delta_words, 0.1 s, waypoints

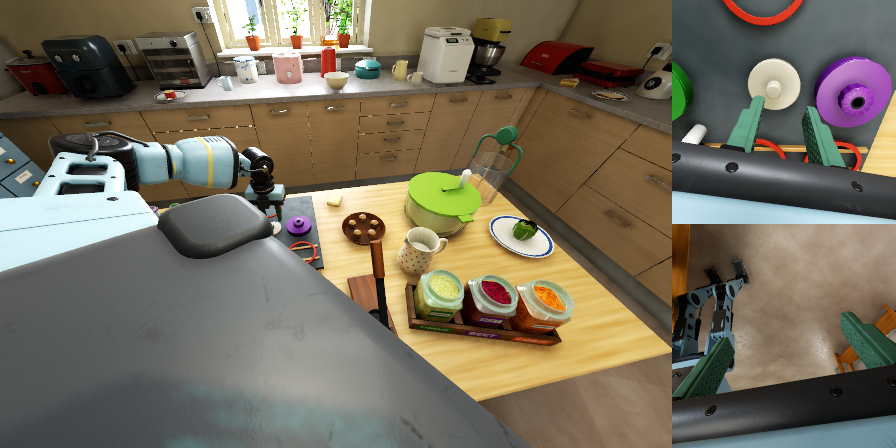R 503 268 -209, -15 97 -17, 74 0 -67, 110. L -219 538 551, 0 100 0, 100 0 -1, 40. Base. Head 42 46. Camera 619, 0 72 69, 100 0 0

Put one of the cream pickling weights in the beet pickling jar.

R up 1 tipaway 1 tipright 1 L left 13 down 3 away 4 cw 1 B501500500 E495500
